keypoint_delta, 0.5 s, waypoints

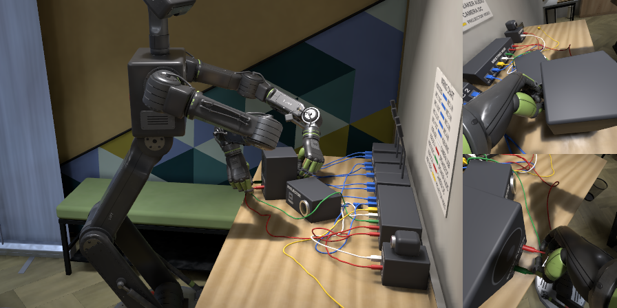R 68 760 1701, 37 88 29, 4 29 -96, 7, tips 17 31 107, 18 63 108, 6 43 74, -10 40 66, -21 39 60. L 234 722 1723, -40 91 -15, -33 1 94, 3, tips 15 -38 124, 24 -56 125, 6 -55 125, -10 -40 66, -22 -39 60. Base. Camera 794, 0 35 94, 100 0 0

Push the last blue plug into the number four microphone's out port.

R493471499t500499500i500500500m500500500r500500499l500500500 L516474519499500504502500496t500500500i500501500m500499500r500500500l500500500 B500500500
